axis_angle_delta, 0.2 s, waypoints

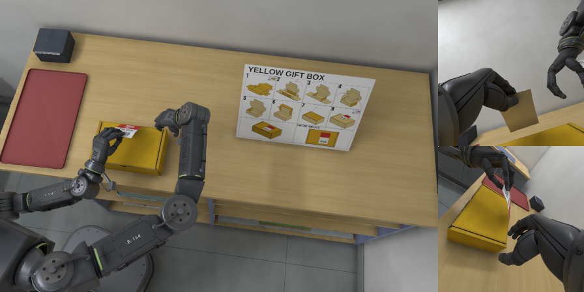R 580 -204 148, -5 2 -100, 3 100 2, 40, tips 12 13 104, 17 65 105, 4 66 105, -10 66 102, -23 68 92. L 498 -77 175, 90 -21 -39, -44 -26 -86, 0, tips 13 -34 104, 18 -42 105, 3 -43 106, -11 -48 101, -23 -43 91. Base. Camera 199 -553 1303, 33 14 -93, 40 -91 0

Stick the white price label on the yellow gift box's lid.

right position: 0.1 0.1 0.0; rotation: -0.99 0.14 0.00 0.1; gripper: 4.0; thumb: 0.0 0.0 0.0; index: 0.0 0.0 0.0; middle: 0.0 0.0 0.1; ring: 0.0 0.0 0.0; little: 0.0 0.0 0.0
left position: -0.8 -1.9 0.0; rotation: -0.62 -0.17 -0.76 0.5; gripper: 0.1; thumb: 0.1 -0.8 -0.3; index: -0.1 0.7 -0.3; middle: 0.1 0.3 -0.2; ring: 0.0 0.1 0.0; little: 0.0 0.0 0.0
base: 0.0 0.0 0.0
